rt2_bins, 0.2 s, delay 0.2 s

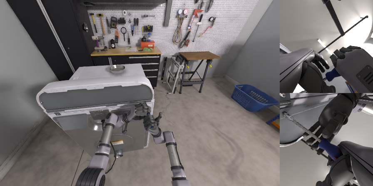R 570 -78 967, 13 -27 95, -1 96 27, 12, tips 15 11 125, 21 38 67, 5 39 65, -11 34 61, -26 33 57. L 616 -50 903, 8 -100 -5, -1 5 -100, 44, tips 15 -17 124, 23 -76 125, 5 -76 125, -13 -77 121, -34 -77 109. Base. Head 0 40. Camera 245 0 1385, 77 0 -64, 0 -100 0

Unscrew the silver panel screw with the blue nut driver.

0 128 128 128 128 128 128 217 128 128 128 128 128 128 128 128 128 128 128 128 128 128 128 136 129 128 128 126 135 137 128 128 128 128 128 128 128 128 128 128 128 128 128 128 128 128 128 128 128 128
